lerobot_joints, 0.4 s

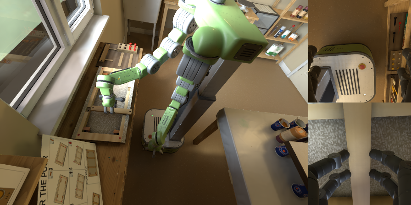R joints -46 28 30 43 135 129 90, 461 197 846, -1 0 -100, 0 100 0, 29, tips 18 -23 146, 18 22 146, -18 23 146, -18 -22 146. L joints 66 -29 7 93 156 84 -97, 148 349 572, 0 0 -100, 99 -11 0, 126, tips 18 74 147, 18 -74 147, -18 -74 147, -18 74 147. Torso joints 687. Base. Camera 276 654 1636, -9 -57 -82, -99 -5 14
{"right_j1.pos": -45.7, "right_j2.pos": 28.5, "right_j3.pos": 30.5, "right_j4.pos": 43.3, "right_j5.pos": 134.6, "right_j6.pos": 128.5, "right_j7.pos": 89.8, "right_grip.pos": 23, "right_thumb_x.pos": 18.4, "right_thumb_y.pos": -22.6, "right_thumb_z.pos": 145.9, "right_index_x.pos": 18.4, "right_index_y.pos": 22.5, "right_index_z.pos": 146.2, "right_middle_x.pos": -18.4, "right_middle_y.pos": 23.0, "right_middle_z.pos": 145.9, "right_ring_x.pos": -18.4, "right_ring_y.pos": -22.1, "right_ring_z.pos": 146.0, "left_j1.pos": 65.9, "left_j2.pos": -29.3, "left_j3.pos": 7.3, "left_j4.pos": 93.0, "left_j5.pos": 155.7, "left_j6.pos": 84.0, "left_j7.pos": -96.7, "left_grip.pos": 100, "left_thumb_x.pos": 18.4, "left_thumb_y.pos": 74.0, "left_thumb_z.pos": 146.6, "left_index_x.pos": 18.4, "left_index_y.pos": -74.1, "left_index_z.pos": 146.5, "left_middle_x.pos": -18.4, "left_middle_y.pos": -74.1, "left_middle_z.pos": 146.5, "left_ring_x.pos": -18.4, "left_ring_y.pos": 74.1, "left_ring_z.pos": 146.5, "t1.pos": 687.0, "forward.pos": 0.0, "left.pos": 0.0, "turn_left.pos": 0.0}

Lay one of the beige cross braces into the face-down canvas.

{"right_j1.pos": -44.6, "right_j2.pos": 28.6, "right_j3.pos": 29.8, "right_j4.pos": 43.9, "right_j5.pos": 136.8, "right_j6.pos": 127.3, "right_j7.pos": 89.7, "right_grip.pos": 11, "right_thumb_x.pos": 18.4, "right_thumb_y.pos": -5.8, "right_thumb_z.pos": 139.7, "right_index_x.pos": 18.4, "right_index_y.pos": -2.4, "right_index_z.pos": 136.0, "right_middle_x.pos": -18.4, "right_middle_y.pos": -0.9, "right_middle_z.pos": 136.6, "right_ring_x.pos": -18.4, "right_ring_y.pos": 2.5, "right_ring_z.pos": 136.6, "left_j1.pos": 65.9, "left_j2.pos": -29.3, "left_j3.pos": 7.3, "left_j4.pos": 93.0, "left_j5.pos": 155.7, "left_j6.pos": 84.0, "left_j7.pos": -96.6, "left_grip.pos": 100, "left_thumb_x.pos": 18.4, "left_thumb_y.pos": 74.0, "left_thumb_z.pos": 146.6, "left_index_x.pos": 18.4, "left_index_y.pos": -74.1, "left_index_z.pos": 146.5, "left_middle_x.pos": -18.4, "left_middle_y.pos": -74.1, "left_middle_z.pos": 146.5, "left_ring_x.pos": -18.4, "left_ring_y.pos": 74.1, "left_ring_z.pos": 146.5, "t1.pos": 687.0, "forward.pos": 0.0, "left.pos": -0.2, "turn_left.pos": 0.0}
